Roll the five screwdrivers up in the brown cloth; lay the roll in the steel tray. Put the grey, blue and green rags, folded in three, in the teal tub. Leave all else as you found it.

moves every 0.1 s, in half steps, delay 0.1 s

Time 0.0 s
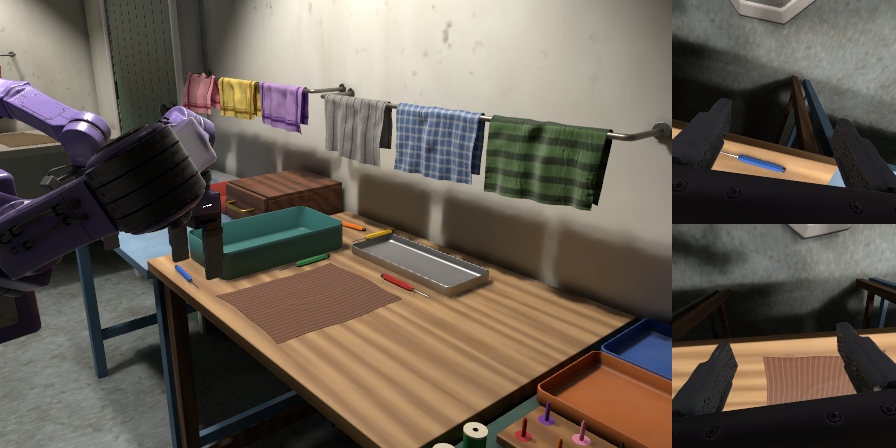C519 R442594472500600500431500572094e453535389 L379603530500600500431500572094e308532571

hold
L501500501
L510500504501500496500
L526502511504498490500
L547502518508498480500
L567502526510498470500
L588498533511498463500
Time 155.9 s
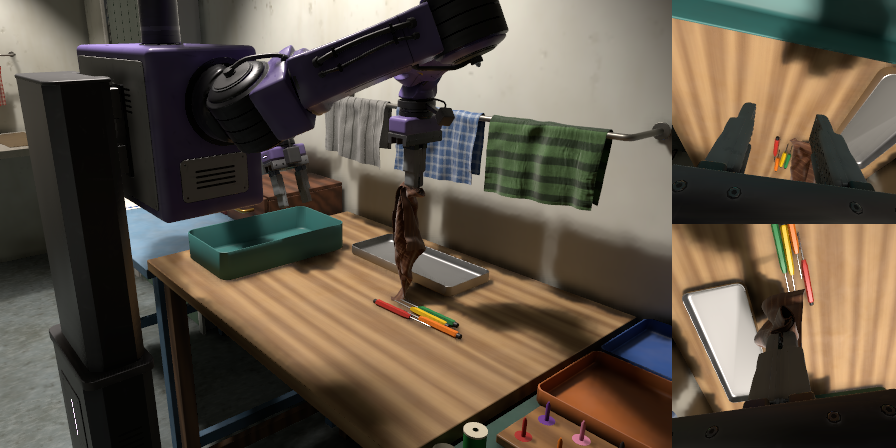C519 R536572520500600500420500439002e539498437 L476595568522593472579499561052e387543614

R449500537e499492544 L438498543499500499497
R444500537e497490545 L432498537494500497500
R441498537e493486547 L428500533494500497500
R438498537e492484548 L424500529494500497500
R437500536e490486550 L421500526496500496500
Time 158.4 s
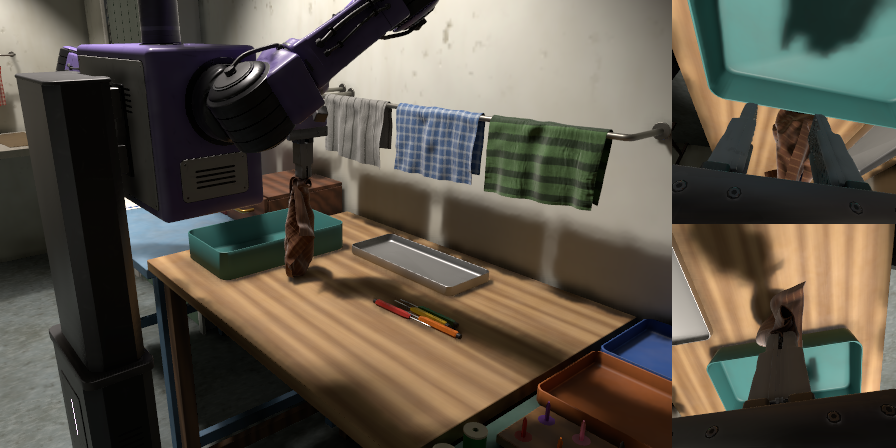C519 R483574546500600500420500439002e525488480 L445595582526591467579500561049e350521600

hold
R500500500
hold
hold
hold
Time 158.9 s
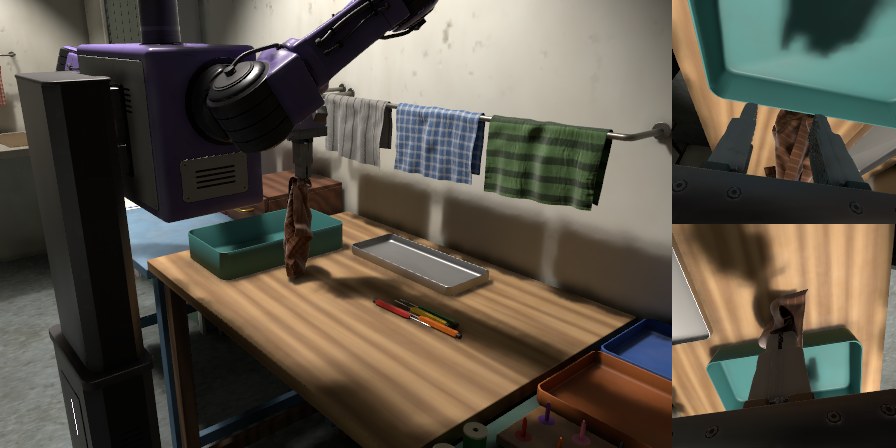C519 R483574546500600500420500439002e525488481 L445595582526591467579500561049e350521600

hold
hold
R483506503
R469514506
R468522504
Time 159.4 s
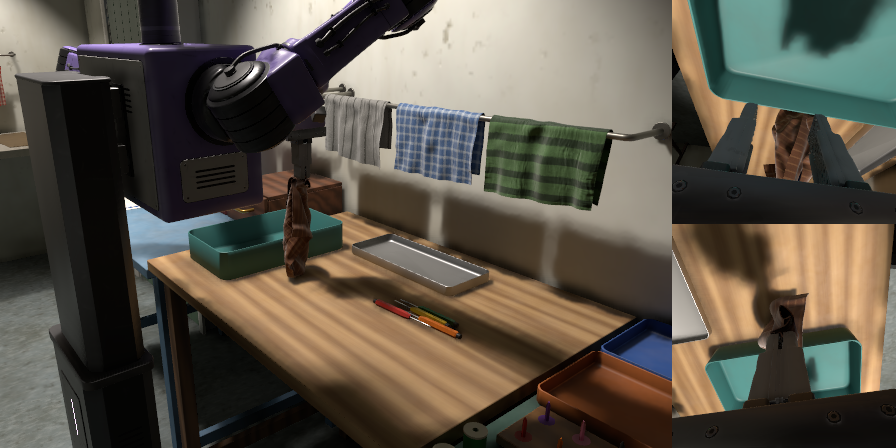C519 R481575547500600500420500439002e525488481 L445595582526591467579500561049e350521600

R480524503
R494528497
R506532491
R510538484e511518500
R514542480e516520496
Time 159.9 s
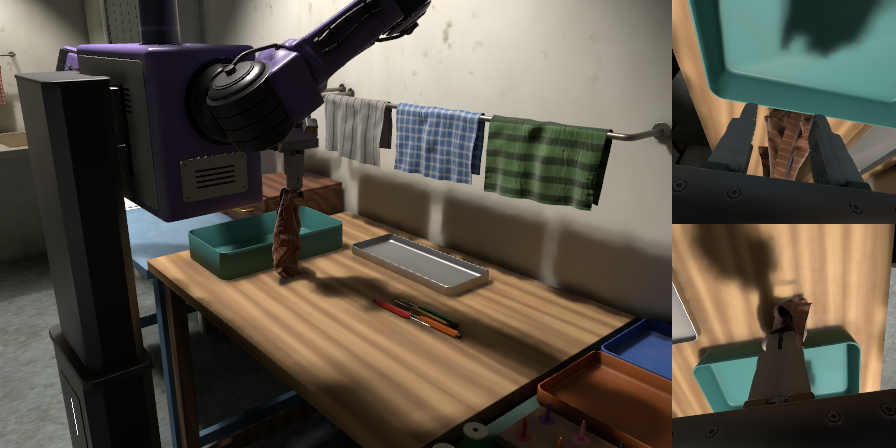C519 R479581547500600500420500439002e523489485 L445595582526591467579500561049e350521600

R517546477e517522494
R520550474e517520494
R522552472e518520493
R522554469e520522491
R522554469e518524490
